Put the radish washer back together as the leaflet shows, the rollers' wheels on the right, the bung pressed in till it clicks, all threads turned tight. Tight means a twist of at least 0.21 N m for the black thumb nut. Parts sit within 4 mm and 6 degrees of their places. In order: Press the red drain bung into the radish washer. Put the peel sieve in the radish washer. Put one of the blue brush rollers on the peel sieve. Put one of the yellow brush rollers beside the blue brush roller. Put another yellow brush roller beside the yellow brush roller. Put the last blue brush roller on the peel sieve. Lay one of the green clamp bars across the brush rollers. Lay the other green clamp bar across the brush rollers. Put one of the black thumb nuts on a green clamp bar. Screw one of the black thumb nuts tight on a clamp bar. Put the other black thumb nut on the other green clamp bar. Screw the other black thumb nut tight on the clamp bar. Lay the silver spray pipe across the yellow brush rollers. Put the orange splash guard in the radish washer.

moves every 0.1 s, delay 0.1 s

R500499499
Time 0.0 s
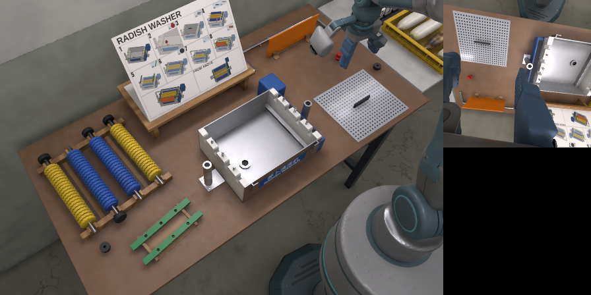C559 R591716449500600500411500454090e609607367

R503503504500501500500
R507508513501502500500
R513517526501504499500
R519526536500505499460
R524533541500506499460
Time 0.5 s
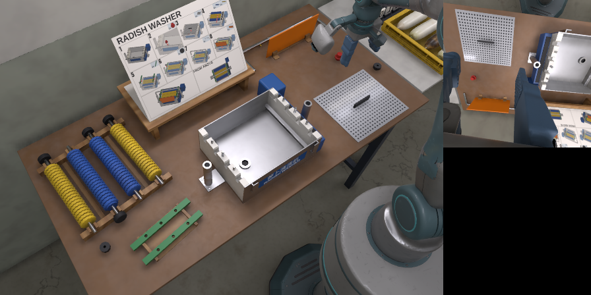C559 R595721458500600500409501458085e609610373

R527536541500507499466
R528536539500507499500
R528537539499507500500
R528538540499507500500
R527538541499507500500
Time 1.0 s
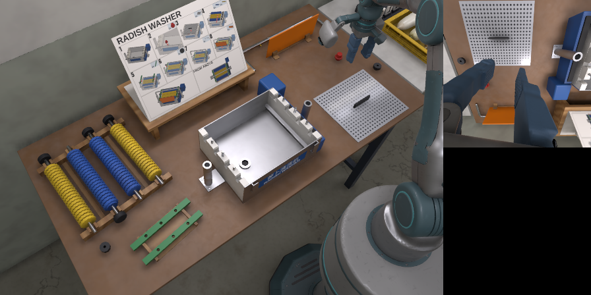C559 R609741480501600497405500470042e612627397

R526537541500507500500
R526537541501507500500
R526537539502507500500
R527539537503507500500
R526537532503506500500
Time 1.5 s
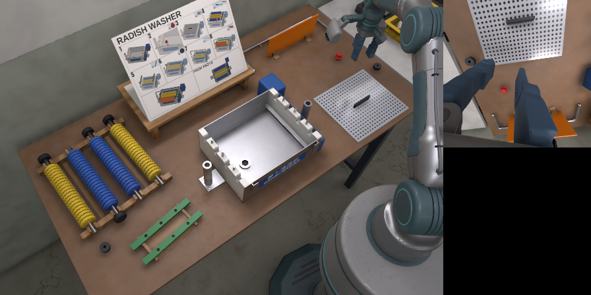C559 R623762502500600496402499483042e619653417

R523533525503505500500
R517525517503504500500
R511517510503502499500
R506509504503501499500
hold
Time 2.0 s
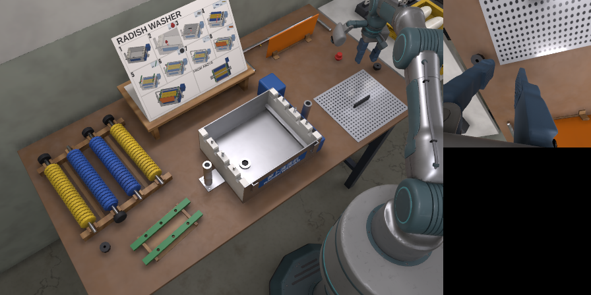C559 R632777513500600500401500490042e625676425

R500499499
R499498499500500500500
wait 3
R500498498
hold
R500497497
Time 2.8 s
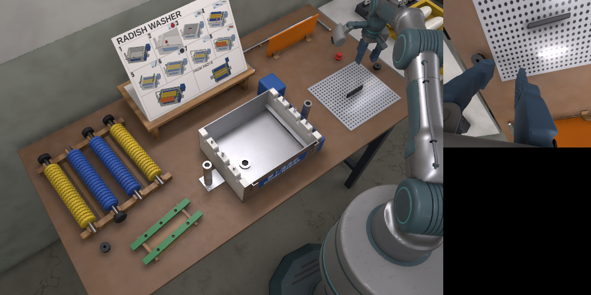C559 R632778514500600500401500490042e626677425

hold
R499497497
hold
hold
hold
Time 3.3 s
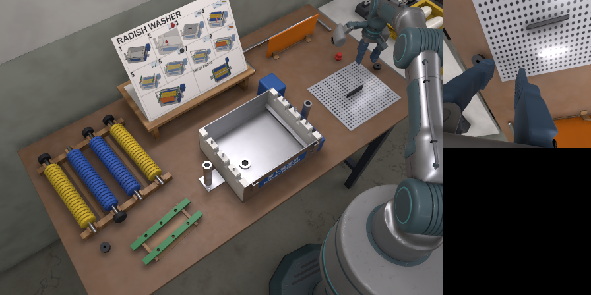C559 R632777513500600500401500490042e626675425

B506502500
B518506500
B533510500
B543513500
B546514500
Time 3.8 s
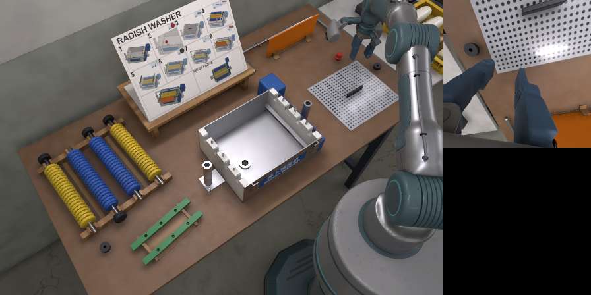C559 R625777520499600500401500490042e620676430

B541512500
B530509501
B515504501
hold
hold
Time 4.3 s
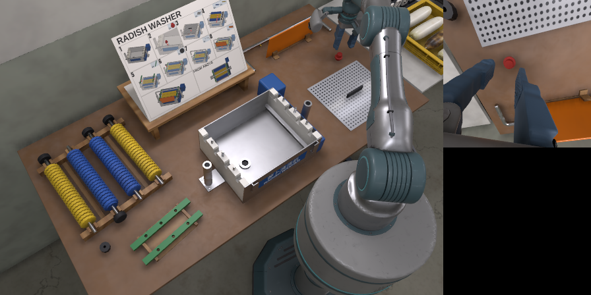C559 R614778532500600500401500490042e607675444

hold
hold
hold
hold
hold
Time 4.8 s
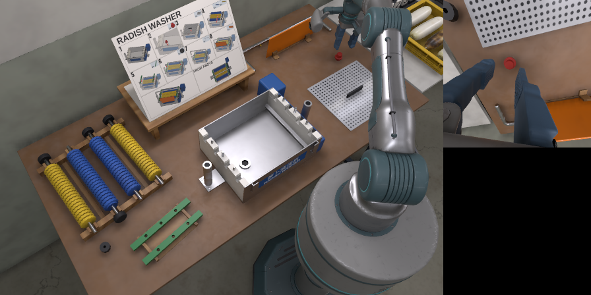C559 R614777532500600500401500490042e607676444

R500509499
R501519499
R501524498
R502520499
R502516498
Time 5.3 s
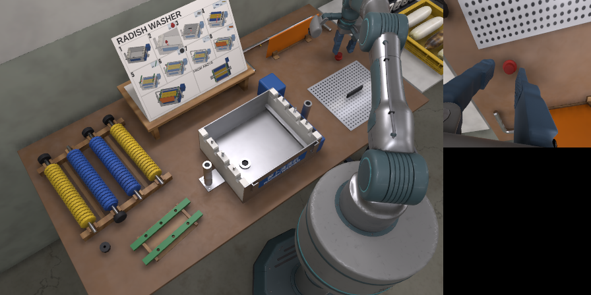C559 R615785532500600500401500490042e608681445

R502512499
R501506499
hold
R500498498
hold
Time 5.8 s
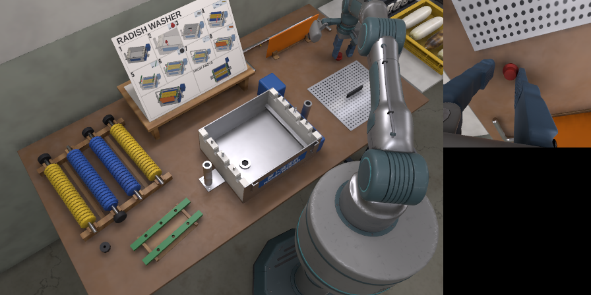C559 R615790532500600500401500490042e608685446

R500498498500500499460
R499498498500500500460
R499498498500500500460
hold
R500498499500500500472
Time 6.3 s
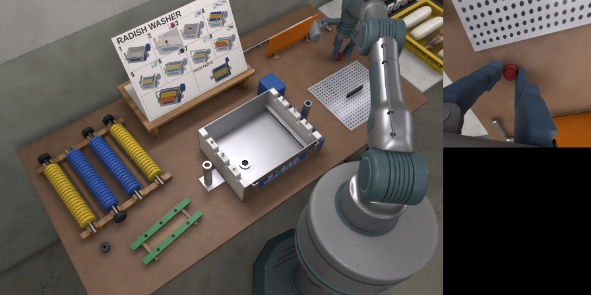C559 R616790532500600500401500490020e608685446

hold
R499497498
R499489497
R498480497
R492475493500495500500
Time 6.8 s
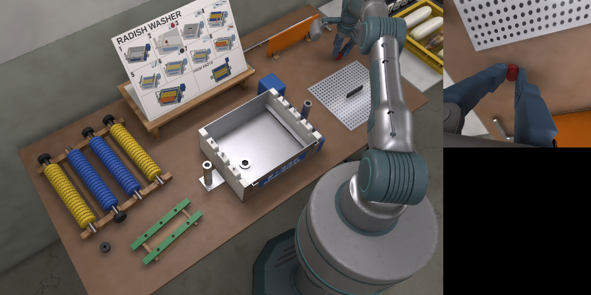C559 R615788532500600500401500490020e608684445

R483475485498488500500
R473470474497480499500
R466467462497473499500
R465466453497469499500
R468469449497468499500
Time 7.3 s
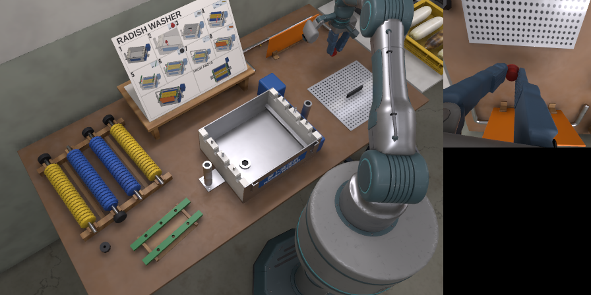C559 R603773520502600498409501457020e602663440

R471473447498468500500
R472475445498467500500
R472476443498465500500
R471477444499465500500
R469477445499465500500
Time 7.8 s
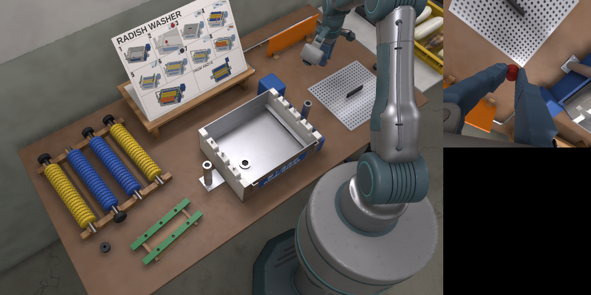C559 R588760491504600498451501413020e593634423

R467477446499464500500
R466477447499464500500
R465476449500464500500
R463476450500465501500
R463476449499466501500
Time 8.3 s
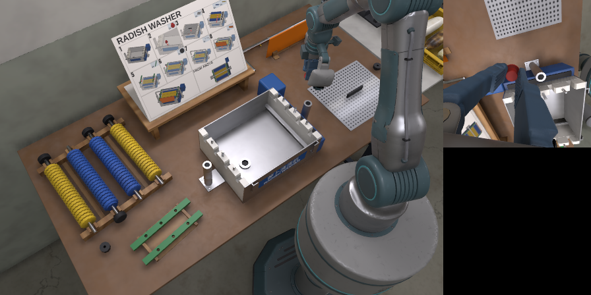C559 R571748463505600503515502401020e585615400

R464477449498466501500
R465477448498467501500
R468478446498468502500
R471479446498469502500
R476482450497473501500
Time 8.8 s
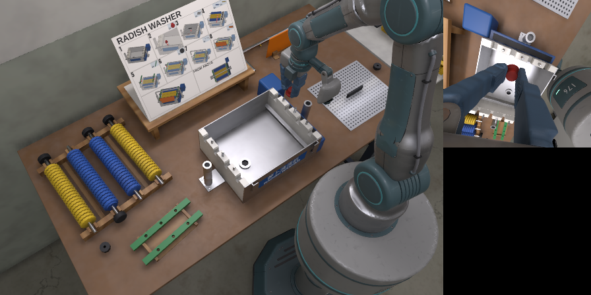C559 R554736435502600503569501428020e583604376

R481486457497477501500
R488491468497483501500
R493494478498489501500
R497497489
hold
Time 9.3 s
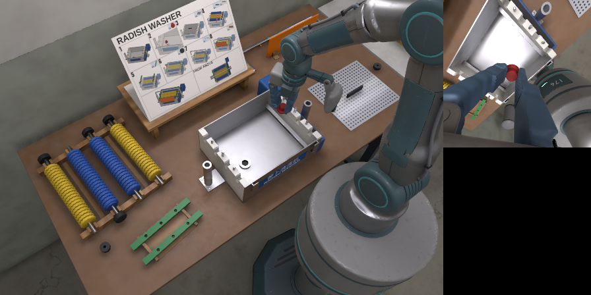C559 R546731417500600501589500454020e587600362

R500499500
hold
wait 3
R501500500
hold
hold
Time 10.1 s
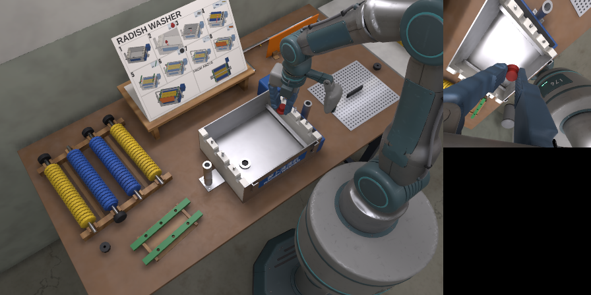C559 R546731417500600500589500454020e587600362

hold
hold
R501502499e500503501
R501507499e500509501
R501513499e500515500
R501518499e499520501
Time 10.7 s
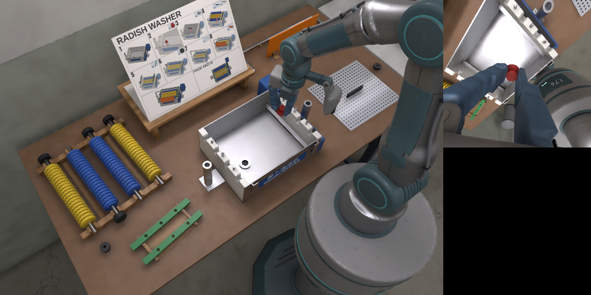C559 R546734417500600500589500454020e586602362

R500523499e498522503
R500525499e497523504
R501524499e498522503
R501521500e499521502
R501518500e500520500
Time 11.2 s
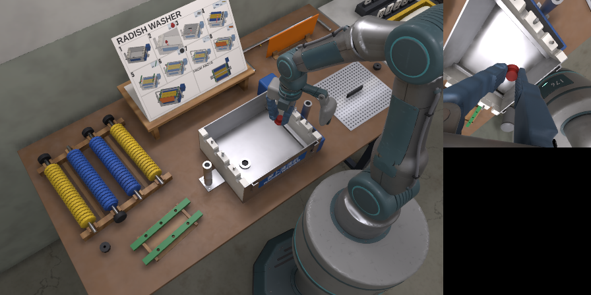C559 R546747417500600500589500454020e586613363

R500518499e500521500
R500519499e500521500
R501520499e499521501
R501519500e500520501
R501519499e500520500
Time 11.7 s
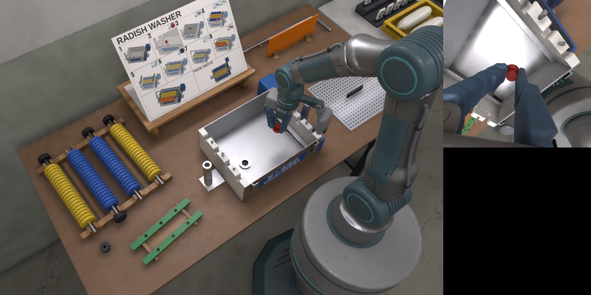C559 R546758417500600500589500454020e586624363

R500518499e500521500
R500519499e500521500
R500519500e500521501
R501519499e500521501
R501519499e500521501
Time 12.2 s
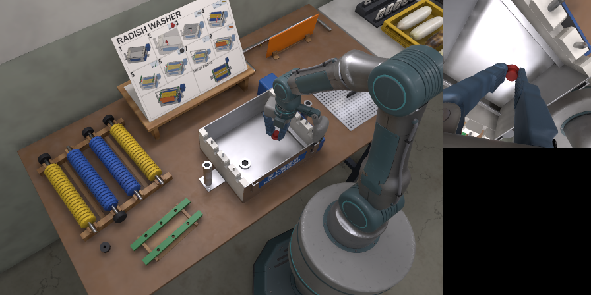C559 R546769418500600500589500454020e586635363

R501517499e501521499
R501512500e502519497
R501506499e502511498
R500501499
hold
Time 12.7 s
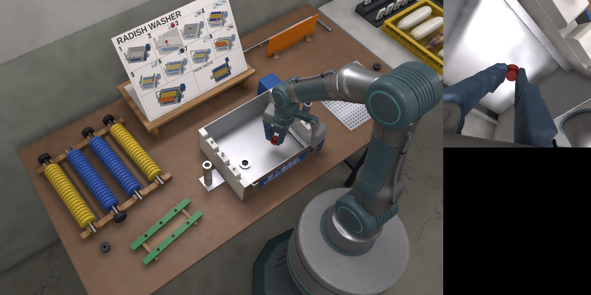C559 R546775417500600500589500454020e587645362

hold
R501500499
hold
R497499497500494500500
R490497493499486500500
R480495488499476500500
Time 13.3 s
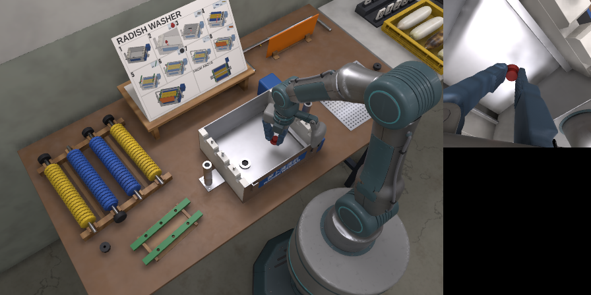C559 R546775417500600500590500457020e586645362

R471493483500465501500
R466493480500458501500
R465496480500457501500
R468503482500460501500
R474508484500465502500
